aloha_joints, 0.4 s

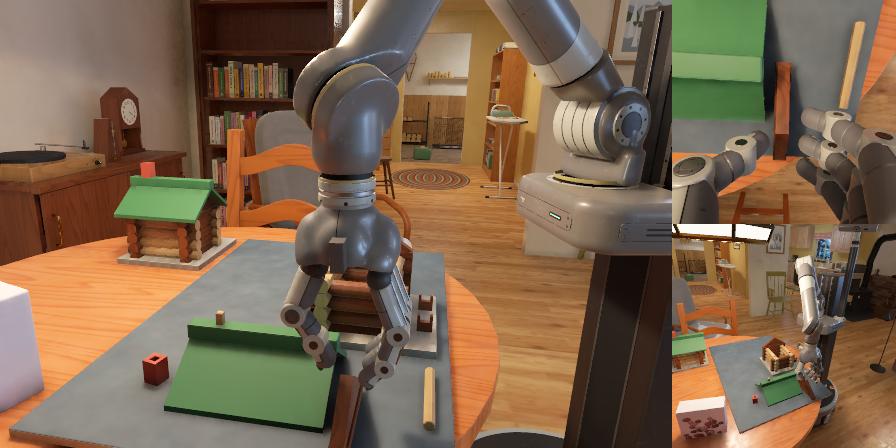R joints -14 42 29 96 -39 58 -129, 521 342 116, -3 1 -100, -97 23 3, 30, tips 0 -27 176, 30 26 178, 0 26 178, -30 25 178. Torso joints 731. Base. Camera 566 832 404, -6 -96 -27, -100 5 2
[-0.252, 0.728, 0.509, 1.675, -0.674, 1.013, -2.255, 0.20, 0.000, -0.027, 0.176, 0.030, 0.026, 0.178, 0.000, 0.026, 0.178, -0.030, 0.025, 0.178, 0.731, 0.000, 0.000, 0.000]

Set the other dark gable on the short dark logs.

[-0.266, 0.789, 0.486, 1.673, -0.690, 0.957, -2.220, 0.20, 0.000, -0.028, 0.175, 0.030, 0.025, 0.178, 0.000, 0.026, 0.178, -0.030, 0.025, 0.178, 0.731, 0.000, 0.000, 0.000]
